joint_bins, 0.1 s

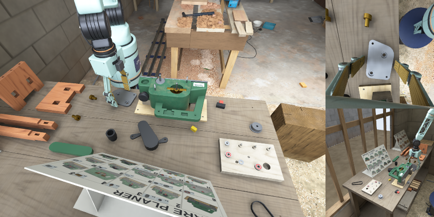R joints 71 27 133 0 20 -58, 209 -506 23, 0 0 -100, 21 98 0, 113. Torso joints 18. Camera 535 -1018 582, -13 62 -77, 99 16 -4

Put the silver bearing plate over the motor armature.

128 128 128 128 128 128 106 128
